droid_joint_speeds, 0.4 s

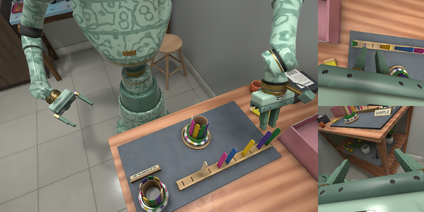R joints -22 41 -7 98 -70 50 -115, 324 -241 847, 50 80 -33, 83 -55 -6, 110. L joints 91 64 -106 90 -126 60 30, 553 433 981, 42 7 -90, 18 -98 1, 22. Torso joints 402. Base. Camera 803 70 1495, -59 4 -81, 12 99 -4

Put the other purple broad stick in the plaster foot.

[0.00, 0.00, 0.00, 0.00, 0.00, 0.00, 0.00, 0.00, -0.16, -0.12, -0.07, -0.23, -0.07, -0.19, 0.35, 0.80, 0.001, 0.000, 0.000, 0.000]
